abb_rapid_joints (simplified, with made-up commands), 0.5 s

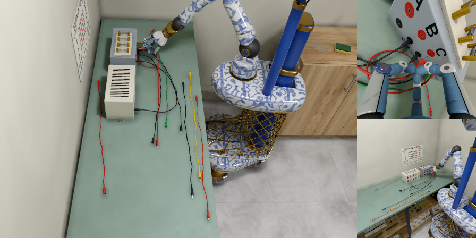R joints 28 30 13 117 -54 -14 93, 621 -104 92, 70 7 -72, 44 -83 35, 1, tips 0 -10 133, 5 3 130, -8 6 133. Torso joints 488. Base. Camera 438 1528 1397, -2 -65 -76, -100 -6 7
MoveAbsJ [28.0,30.3,12.5,117.3,-54.4,-13.6,92.5], v10, fine, tool0;
g_MoveTo 1.3;
Set_thumb [0.0,-9.6,133.0];
Set_index [5.2,3.1,130.5];
Set_middle [-8.2,6.1,133.3];
Set_torso [488.2];
Set_base [0.0,0.0,0.0];

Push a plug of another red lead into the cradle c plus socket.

MoveAbsJ [37.8,34.2,27.0,111.3,-66.2,-2.2,101.2], v150, fine, tool0;
g_MoveTo 0.0;
Set_thumb [0.0,-4.5,129.0];
Set_index [3.2,2.0,129.3];
Set_middle [-2.2,1.9,129.1];
Set_base [0.1,0.0,0.0];
